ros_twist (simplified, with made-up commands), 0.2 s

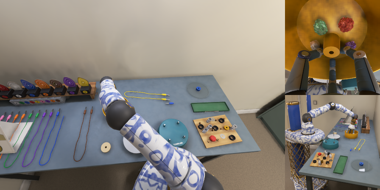R 348 453 30, -14 -22 -97, 52 -85 12, 34, tips 0 -25 147, 21 12 147, -22 13 147. Base. Head 19 52. Camera 11 175 753, 58 20 -79, 32 -95 0

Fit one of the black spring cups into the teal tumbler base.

twist: {linear: {x: 0.000, y: 0.001, z: 0.024}, angular: {x: 0.00, y: 0.00, z: 0.00}}
gripper: {position: 0.034}
thumb: {thumb_x: 0.000, thumb_y: 0.000, thumb_z: 0.000}
index: {index_x: 0.000, index_y: 0.000, index_z: 0.000}
middle: {middle_x: 0.000, middle_y: 0.000, middle_z: 0.000}
cmd_vel: {linear: {x: 0.000, y: 0.000}, angular: {z: 0.00}}
head: {pan: 0.00, tilt: 0.00}
